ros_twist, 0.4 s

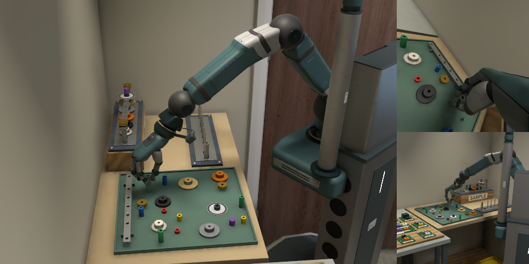R 243 602 855, 0 0 -100, 32 95 0, 7, tips 15 34 124, 24 55 125, 6 58 125. Base. Camera -689 1231 1641, 65 -57 -49, -66 -75 0

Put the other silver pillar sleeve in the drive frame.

twist: {linear: {x: 0.020, y: -0.031, z: 0.086}, angular: {x: 0.02, y: -0.01, z: -0.03}}
gripper: {position: 0.000}
thumb: {thumb_x: 0.000, thumb_y: 0.000, thumb_z: 0.000}
index: {index_x: 0.000, index_y: 0.000, index_z: 0.000}
middle: {middle_x: 0.000, middle_y: 0.000, middle_z: 0.000}
cmd_vel: {linear: {x: 0.000, y: 0.000}, angular: {z: 0.000}}
